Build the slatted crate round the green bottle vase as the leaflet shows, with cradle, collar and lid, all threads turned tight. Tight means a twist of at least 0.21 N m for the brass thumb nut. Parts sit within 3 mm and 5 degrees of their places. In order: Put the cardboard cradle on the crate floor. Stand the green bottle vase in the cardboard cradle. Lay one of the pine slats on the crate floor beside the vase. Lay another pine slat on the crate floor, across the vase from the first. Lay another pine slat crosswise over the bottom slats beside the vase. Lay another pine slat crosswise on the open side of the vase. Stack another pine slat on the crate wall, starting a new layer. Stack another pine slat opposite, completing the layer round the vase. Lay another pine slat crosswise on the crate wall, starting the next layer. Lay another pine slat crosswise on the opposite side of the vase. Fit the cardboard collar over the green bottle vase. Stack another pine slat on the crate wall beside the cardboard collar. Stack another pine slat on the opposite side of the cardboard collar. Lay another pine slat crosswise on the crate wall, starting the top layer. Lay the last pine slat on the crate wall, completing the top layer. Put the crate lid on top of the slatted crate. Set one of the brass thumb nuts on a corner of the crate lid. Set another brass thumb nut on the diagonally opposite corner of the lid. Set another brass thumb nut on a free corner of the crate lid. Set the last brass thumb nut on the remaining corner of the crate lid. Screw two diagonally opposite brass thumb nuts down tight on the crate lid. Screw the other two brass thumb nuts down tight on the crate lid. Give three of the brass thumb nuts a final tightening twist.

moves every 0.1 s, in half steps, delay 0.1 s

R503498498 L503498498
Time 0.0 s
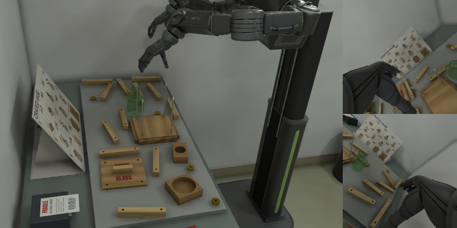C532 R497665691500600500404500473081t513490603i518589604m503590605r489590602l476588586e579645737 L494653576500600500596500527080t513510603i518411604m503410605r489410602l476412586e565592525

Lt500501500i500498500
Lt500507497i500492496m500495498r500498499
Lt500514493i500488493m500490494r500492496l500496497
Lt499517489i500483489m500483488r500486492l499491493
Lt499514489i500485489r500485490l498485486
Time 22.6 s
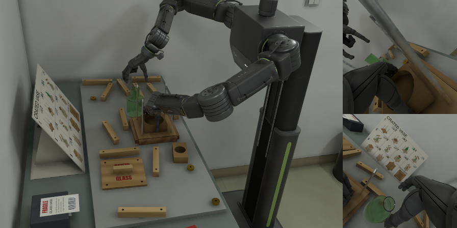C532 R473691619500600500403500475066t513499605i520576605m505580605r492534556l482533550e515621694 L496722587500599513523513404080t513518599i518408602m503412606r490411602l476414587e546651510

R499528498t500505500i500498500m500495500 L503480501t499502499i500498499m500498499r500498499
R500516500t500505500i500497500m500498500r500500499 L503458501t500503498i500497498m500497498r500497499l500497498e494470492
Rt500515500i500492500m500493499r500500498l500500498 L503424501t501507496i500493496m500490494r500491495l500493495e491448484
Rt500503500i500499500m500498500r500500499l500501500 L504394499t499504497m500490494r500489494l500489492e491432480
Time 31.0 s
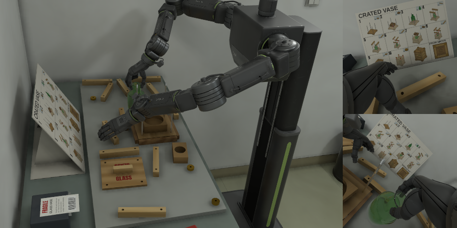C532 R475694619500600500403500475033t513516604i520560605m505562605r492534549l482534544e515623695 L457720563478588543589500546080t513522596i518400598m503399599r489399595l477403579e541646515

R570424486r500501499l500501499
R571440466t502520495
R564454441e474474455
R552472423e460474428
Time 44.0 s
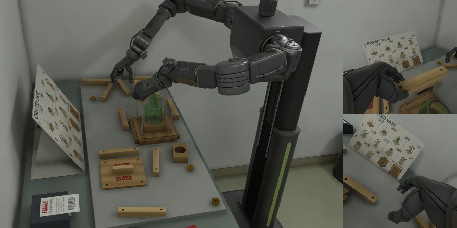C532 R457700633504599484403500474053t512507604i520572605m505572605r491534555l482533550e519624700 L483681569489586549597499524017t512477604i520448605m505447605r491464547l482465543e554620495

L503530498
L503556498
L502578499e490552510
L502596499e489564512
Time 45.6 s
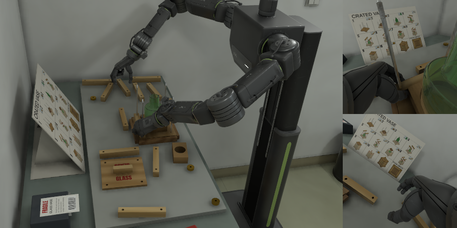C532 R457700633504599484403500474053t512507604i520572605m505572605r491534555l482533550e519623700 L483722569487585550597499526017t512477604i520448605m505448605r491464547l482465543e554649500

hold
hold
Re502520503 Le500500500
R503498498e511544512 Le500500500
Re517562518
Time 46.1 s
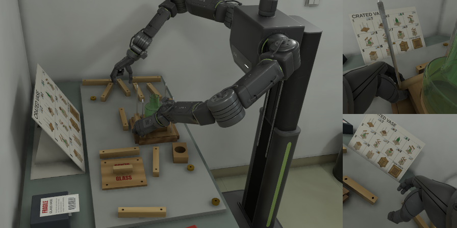C532 R457700633504599484403500474053t512507604i520572605m505572605r491534555l482533550e520626701 L484722568487585550597500525017t512477604i520448605m505448605r491464547l482465543e554650500

Re519570516
Re522574514
Re521572510
Re523576506
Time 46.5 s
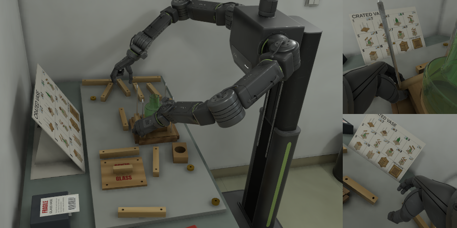C532 R457700633504599484403500474053t512507604i520572605m505572605r491534555l482533550e523636704 L484722568487585550597500526017t512477604i520448605m505448605r491464547l482465543e554650500

Re523574501
Re522576497
Re523578491
Re524582486
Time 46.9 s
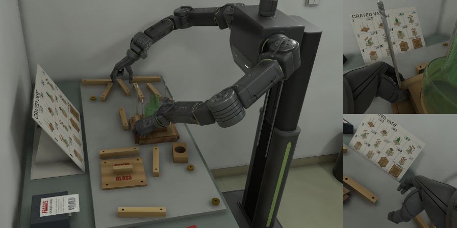C532 R457700633505599484403500474053t512507604i520572605m505572605r491534555l482533550e527648704 L484722569487585550597500525017t512477604i520448605m505448605r491464547l482465543e554650500

R501498502e527586479
Re528590471
Re530594462
Re529598451
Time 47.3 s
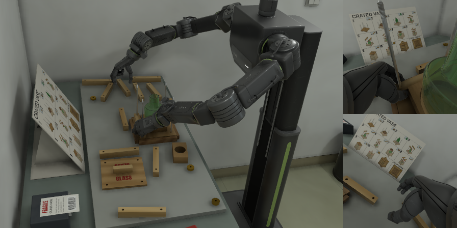C532 R457700633505599483403500474053t512507604i520572605m505572605r491534555l482533550e531661700 L484722569487585550597500525017t512477604i520448605m505448605r491464547l482465543e554650500

Re531600440
Re527588438
hold
hold
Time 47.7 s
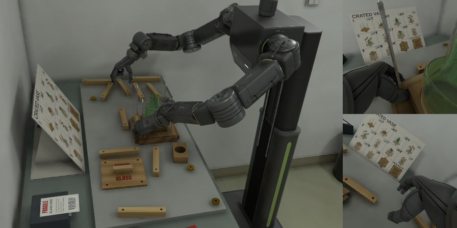C532 R457700633505598483403500474053t512507604i520572605m505572605r491534555l482533550e535675692 L484722568487585550597500525017t512477604i520448605m505448605r491464547l482465543e554650500

R503498501
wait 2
R502498499
Rt500502500i499498500m500498500 Lt502484495i499507498m500506498
R506500508497506499500t500505500i499495500m500495500 Lt501493498i500503499m500503499
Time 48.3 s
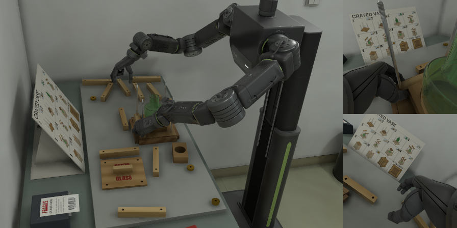C532 R457700633504599484403500474052t512507605i520572605m505571605r491534555l482533550e536676691 L484722568487585550597500525017t512477604i520447605m505447605r491464547l482465543e554650500

R514504520496514498500i500495500m500495500e510490522 L502498499t500501500i500499500m500499500
R523508537495524496500t500505500i500495500m500495500e524488539 L504488492t500501500i500499500
R533514555493536497500t500504500i500496500m500496500 L508474483t500502500i500498500m500498500
R539516568491542497500t500501500i500499500m500499500 L511454463t500502500i500498500m500498500
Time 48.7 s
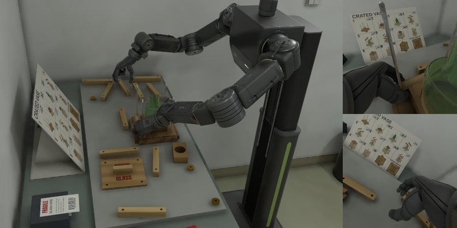C532 R459702638504598481401501485040t512513605i520565605m505565605r491534555l482533550e539675696 L484721568487585550597500525021t512479605i520446606m505446606r491464547l482465543e554649499

R543518573491548497500t500507499i500497500m500496499r500500499l500500499 L516440443500496500500t500504500i500495500m500495500e525444456
R545518576489550495500t501500500i501500500m500499500r500499500l501500500 L521448420499486498500t500506500i500491500m500491500r500502502l501502502
R546520575491550497500t501506499i500496499m500496499r500500499 L525468403498472497500t500504500i500493500r500502505l500501504
R548520576489550498500t500499500i500499500m500501500r500500501l500500501 L529490393496462498500r500501504
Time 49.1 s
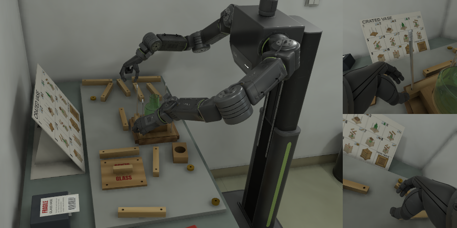C532 R466705649500597474401502511034t513516604i520563605m505562605r491534555l482533550e549675703 L486713557484586549595499531034t512484605i520438606m505437606r491466549l482467545e560642492

R546520578489550498500i499500500 L530500388493454497500r500500506l500500502e558502460
R546520578489550498500i500502501 L530506388493452497500l501501504e554502465
R546520578490550500500i500501500 L528508389495452496500e547496470
R546520578490552500500 L528508389495452496500
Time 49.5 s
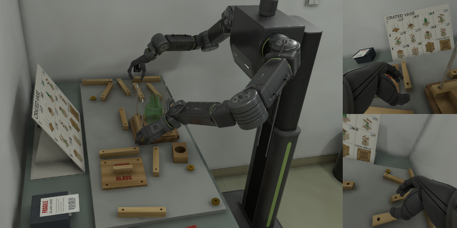C532 R472708661493595469407505536036t513515604i520564605m505563605r491534556l482533550e561675708 L490713540474587542584499553036t512485605i520437606m505436606r491466555l482467549e569642486

R546520578491552501500 L527508387495450496500r500500501
R546520578489552502500 L527508387494450495500
R548522576489550502500 L527508387494450495500e535496483
R548522576491552504500 L528510389494450495500e533496485
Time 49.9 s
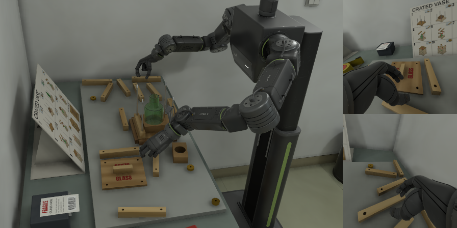C532 R479711673483593467420507560036t513515604i520564605m505564605r491534556l482533550e572677709 L494715522467589532568499574036t512485605i520437606m505436606r491466556l482468550e576642482

R549522578491552504500 L528508389494450495500e530496487
R546522578492552506500 L527508387495450496500e526498489
R546522578492552506500 L525508388497450495500e522494490
R548522576492552506500 L525508388497452495500e519494492
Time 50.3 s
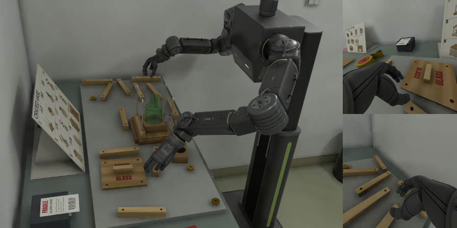C532 R485714685471590468439509579036t513515604i520564605m505564605r491534556l482533550e584680707 L498716504462590520546499589036t512485605i520437606m505436606r491466556l482468550e581641480

R548522576492552506500 L525508388495452493500e511494495
R549522575493550507500 L525506388495452493500
R547522572494550509500 L526506390497450492500
R541520564496544508500 L525506391498450494500
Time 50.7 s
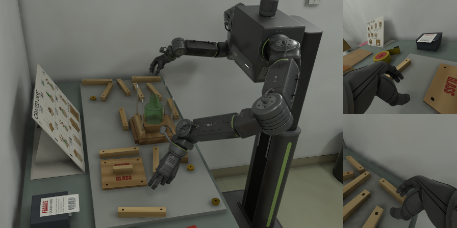C532 R492717697460587473462511592036t513515604i520564605m505564605r491534556l482533550e593683702 L501718486462592509521499598036t512485605i520437606m505436606r491466556l482468550e583640479

R533516552496536505500 L524508394498452494500
R521512534498524504500 L522506408498458494500
R512506518 L517504425499468496500
L513502452499478496500
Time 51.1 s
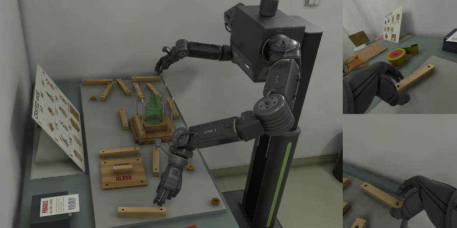C532 R495719703454586478476512596036t513515604i520564605m505564605r491534556l482533550e597685698 L504719471464593500498499600036t512485605i520437606m505436606r491466556l482468550e583641479

L507500475499488498500
hold
hold
R501500502
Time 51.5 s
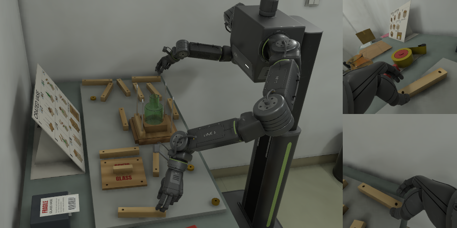C532 R496719704453586479477512597036t513515604i520564605m505564605r491534556l482533550e598685698 L505719467465593498493500600036t512485605i520437606m505436606r491466556l482468550e583641479

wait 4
R501500502 L501500502
R501500504
hold
hold
hold
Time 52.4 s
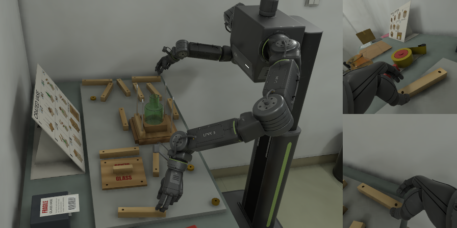C532 R495719704453586479477512597036t513515604i520564605m505564605r491534556l482533550e597685698 L505719467465593498493500600036t512485605i520437606m505436606r491466556l482468550e583641479

hold
R502518499
R501536497e499504496
R499548498e499506491
R500548500
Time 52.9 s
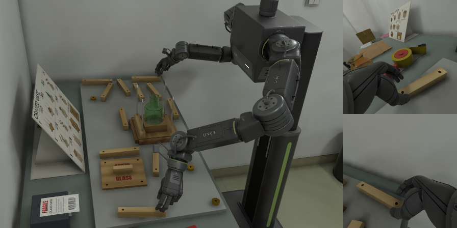C532 R495724704453586479477512597036t513515604i520564605m505564605r491534556l482533550e597686697 L505720467465593498493500600036t512485605i520437606m505436606r491466556l482468550e583641479

R501534502
hold
hold
R503502501
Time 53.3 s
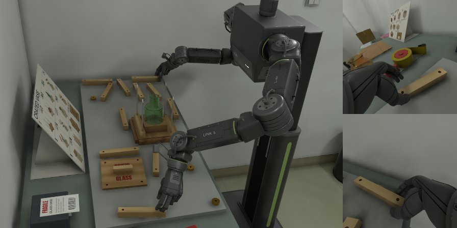C532 R495728704453586479477512597036t513515604i520564605m505564605r491534556l482533550e597687696 L505719467465593498493500600036t512485605i520437606m505436606r491466556l482468550e583641479

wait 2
Rt500505500i500496500m500496500
hold
Ri500496500m500496500
Rt500503500i500496500m500496500
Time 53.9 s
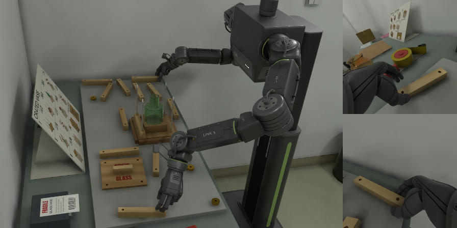C532 R495728704453586479477512597028t513519604i520560605m505560605r491534556l482533550e597687696 L505719467465593498493500600036t512485605i520437606m505436606r491466556l482468550e583641479

Rt500503500i500496500m500496500
Rt500503500i500496500m500496500
Rt500503500i500496500m500496500
Rt500503500i500496500m500496500
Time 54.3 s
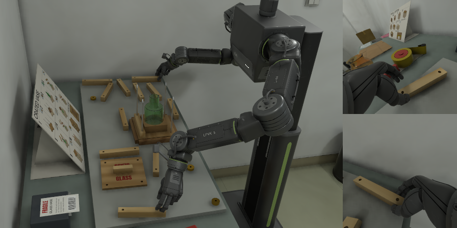C532 R495728704453586479477512597021t513522604i520556605m505555605r491534556l482533550e597687696 L505719467465593498493500600036t512485605i520437606m505436606r491466556l482468550e583641479

Rt500501500i499500500m499500500
Rt500508498i499497499m500498499r500500499l501500499
Rt501515495i499494498m500494497r500500497l501500498
Rt501519494i499491497m500492496
Rt501517495l501500498
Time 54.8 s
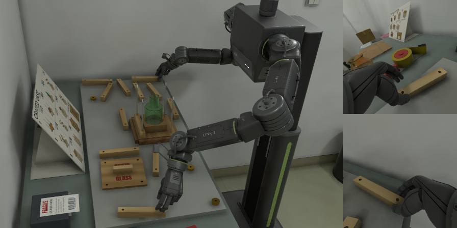C532 R495728704453586479477512597018t513524604i519555605m505554605r491534554l482533549e597687696 L505720467465593498493500600036t512485605i520437606m505436606r491466556l482468550e583641479

Ri499490497m499491497r500500498l501500498
R502488499r500500498
R502466499500498500500r500500498l500500498
R498440487500492500500t501517494r500500498l500500498
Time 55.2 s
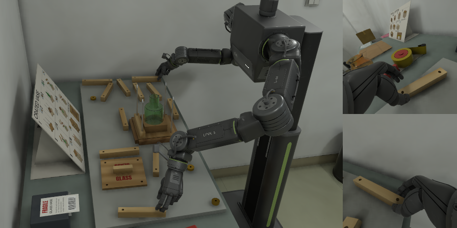C532 R495727704453586479477512597017t513524604i519554605m505554605r492534552l483533547e597686696 L505719467465593498493500600036t512485605i520437606m505436606r491466556l482468550e583641479

R492416464498480501500e491478533
R485404440498468501500m500492497r500500498l500500498e482474541
R480404421498458501500e473470545
R478408411498450501500e463470545
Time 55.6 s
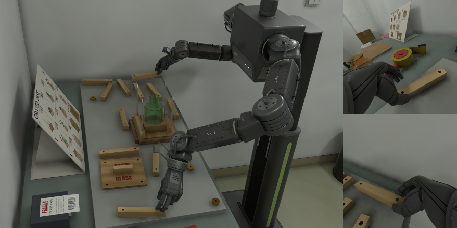C532 R494715698455586474467512594017t513524604i519554605m505554605r492534550l482533545e595683701 L505719467465593498493500600036t512485605i520437606m505436606r491466556l482468550e583641479

R476412405499448503500r500501499l500501499e453466549
R475414400499446503500e440442568 Le496494501
R475414400499446503500e425410588
R475414400498444501500e412386594
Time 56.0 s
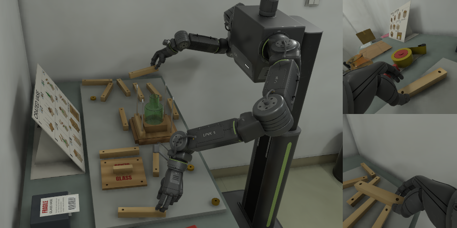C532 R490701683463585463443511582017t513524604i519554605m505554605r492534548l482534543e587675711 L505719467465593498493500600036t512485605i520437606m505436606r491466556l482468550e583640479

R475416400496446501500r500501499l500501499e405390577
R477416399496446501500e404406554
R476416398496446501500 L502498499
R477418399497444499500
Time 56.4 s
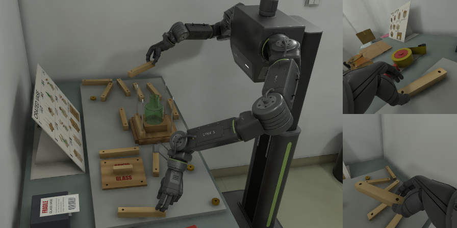C532 R486689667475585453423511562017t513524604i519554605m505554605r492535547l482535543e572660721 L505719468465593498493500600036t512485605i520437606m505436606r491466556l482468550e583640479

R479424398497444499500
R483436405497448502500
R490450415497454502500
R496464430497462502500
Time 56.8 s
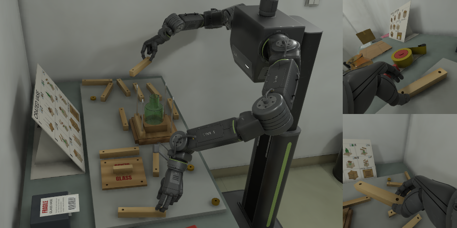C532 R483678651489584448408512538017t513524604i519554605m505554605r492535547l482535543e558648723 L505719467465594498493500600036t512485605i520437606m505436606r491466556l482468550e583640479

R497474446497470499500
R498484462497480499500
hold
hold
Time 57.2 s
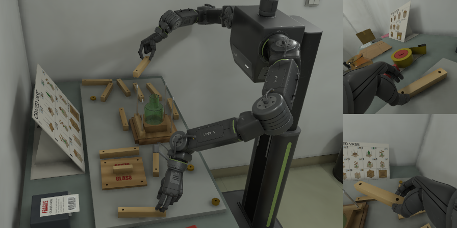C532 R483674643498584446403512523017t513524604i519554605m505554605r492535547l482535543e552647721 L505719467465593498493500600036t512485605i520437606m505436606r491466556l482468550e583640479

R502496496498498501500
Re498494501
R503498501
hold
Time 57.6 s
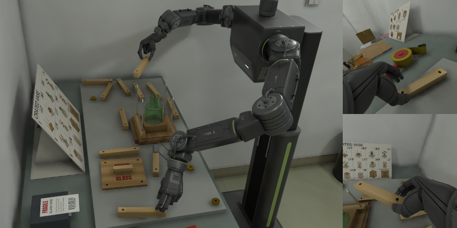C532 R483674642498584445403512521017t513524604i519554605m505554605r492535547l482535543e552647721 L505719467465593498493500600036t512485605i520437606m505436606r491466556l482468550e583640479

hold
hold
R511498488498494501500
R521498471499486503500
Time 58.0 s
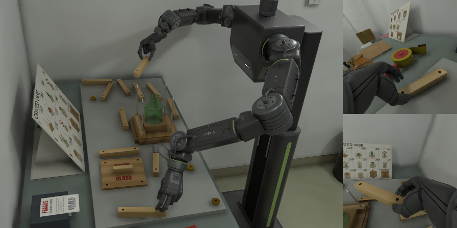C532 R483674641498584445403512521017t513524604i519554605m505554605r492535547l482535543e552646721 L505719467465593498493500600036t512485605i520437606m505436606r491466556l482468550e583640479

R536496443498476504500
R549496423497468507500
R559496406497462507500
R564496398496456508500
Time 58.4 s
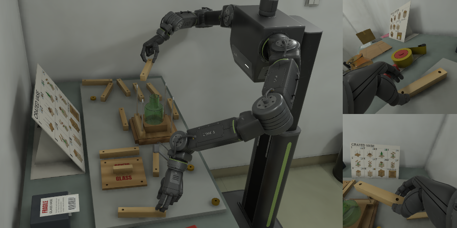C532 R489674631504583445401509507017t513524604i519554605m505554605r492535547l482535543e549652718 L505719467465593498493500600036t512485605i520437606m505436606r491466556l482468550e583640479

R565496393495454506500
R566496392493454507500
R564498395493456505500
R559504406493460505500
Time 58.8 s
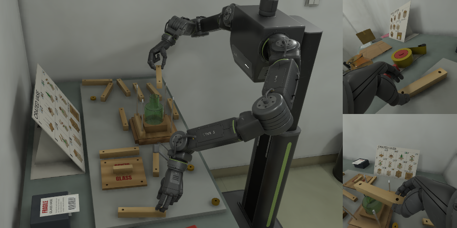C532 R499673615514582445402506483017t513524604i519554605m505554605r492535547l482535543e543662710 L505719467465593498493500600036t512485605i520437606m505436606r491466556l482468550e583640479

R543514432495470503500t500517495r499501499
R528526459
R515524483
hold
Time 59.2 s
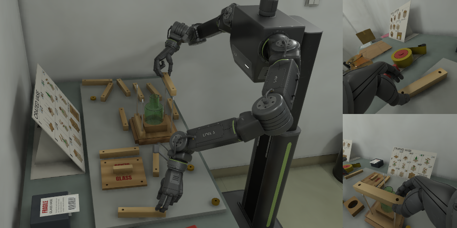C532 R505676606520582446405504470017t512524604i519554605m505554605r491536547l482535542e541668704 L505720467465593498493500600036t512485605i520437606m505436606r491466556l482468550e583640479

hold
hold
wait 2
R501492502
R501484502
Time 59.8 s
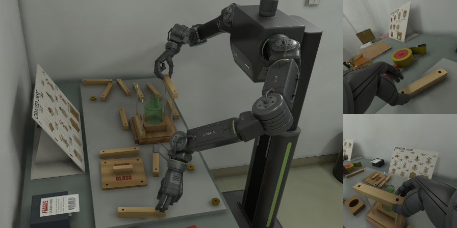C532 R505677605521581446405504470017t511524604i519553605m505554605r491536547l482535542e541668704 L505719467465593498493500600036t512485605i520437606m505436606r491466556l482468550e583640479

R501476502500498500500
R501476502t503518494i499492497e482482502
R501482502e486482505
hold
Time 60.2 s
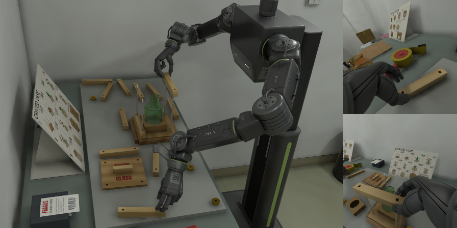C532 R505674605521581446405504469017t512524604i519554605m505554605r491536547l482535542e539666704 L505720467465593498493500600036t512485605i520437606m505436606r491466556l482468550e583640479

hold
hold
R503498501
hold
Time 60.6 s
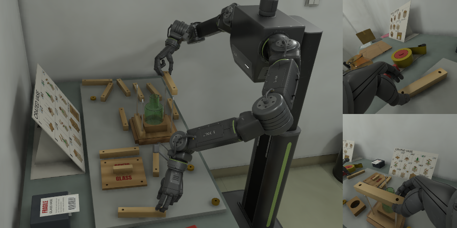C532 R505673605521581446405504469017t512524604i519554605m505554605r491536547l482535542e539665704 L505719467465593498493500600036t512485605i520437606m505436606r491466556l482468550e583640479

R503500501
R504512502498502497500
R504524502497504495500
R504530502
R504528502
R504526502
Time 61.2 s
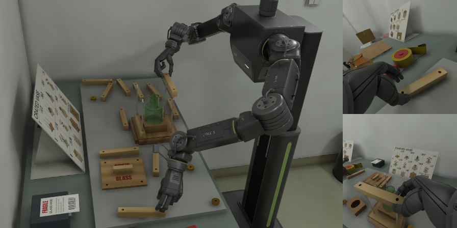C532 R505677605522580445405506470017t512524604i519554605m505554605r491536547l482535542e541667705 L505719467465593498493500600036t512485605i520437606m505436606r491466556l482468550e583640479

R503526501
R501520502
hold
hold
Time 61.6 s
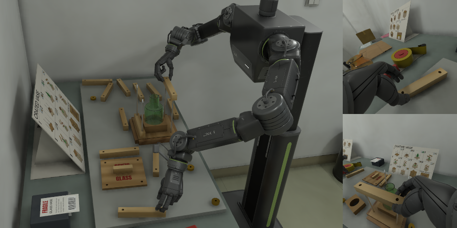C532 R505681605522580444405506470017t512524604i519554605m505554605r491536547l482535542e543668705 L505719467465593498493500600036t512485605i520437606m505436606r491466556l482468550e583640479

hold
hold
R501512502497502499500
R501530502
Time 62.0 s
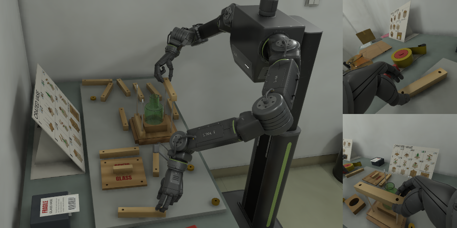C532 R505681605522580444405506471017t512524604i519554605m505554605r491536547l482535542e543668705 L505719467465593498493500600036t512485605i520437606m505436606r491466556l482468550e583640479

R502556503496500501500
R502578503
R502598503498500501500
R501610502
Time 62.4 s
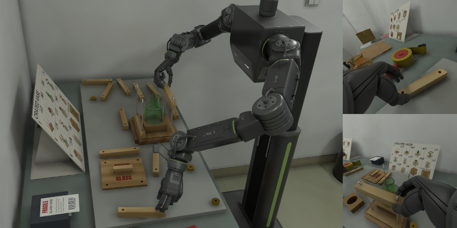C532 R505692606522579443405505470017t512524604i519554605m505554605r491536547l482535542e548671706 L505719467465593498493500600036t512485605i520437606m505436606r491466556l482468550e583640479

R503616501
R503616501
R504612502
R504602502
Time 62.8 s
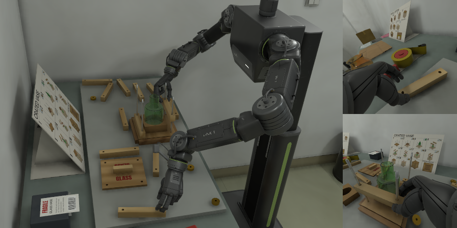C532 R505710605522579443405505471017t513524604i519554605m505554605r491536547l482535542e554676705 L505719467465593498493500600036t512485605i520437606m505436606r491466556l482468550e583640479

R502584503
R502562503497500499500
R502538503
hold
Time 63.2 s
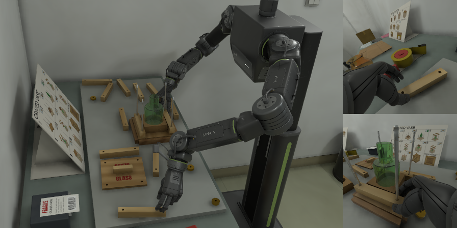C532 R505721606522578442405505470017t513524604i519554605m505554605r491536547l482535542e556679703 L505719467465593498493500600036t512485605i520437606m505436606r491466556l482468550e583640479

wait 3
Rt501509498i500496499m500495498
Rt500499500i500499500m500499500
Ri500501500m500501500
Rt500499500i500502500m500502500
